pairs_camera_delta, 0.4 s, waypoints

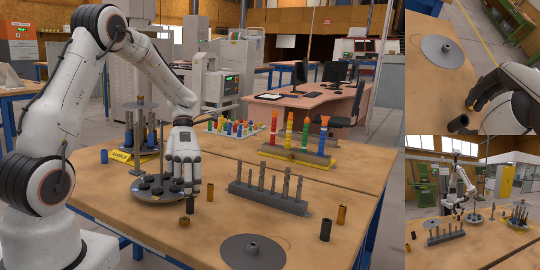R -39 168 1032, -3 96 27, 11 27 -95, 43, tips 22 34 176, 33 98 177, 9 100 178, -14 57 93, -30 56 84. Base. Camera 539, 3 -96 -28

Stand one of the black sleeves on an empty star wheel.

position x=+0 y=+6 z=+3 rotation rx=+0.0 ry=+0.0 rz=-0.2 grip=-9 thumb thumb_x=+0 thumb_y=+4 thumb_z=+0 index index_x=+0 index_y=-4 index_z=+0 middle middle_x=+0 middle_y=-5 middle_z=+0 ring ring_x=+0 ring_y=+0 ring_z=+1 little little_x=+0 little_y=+0 little_z=+1 | base forward=+0 left=+0 turn_left=+0.0
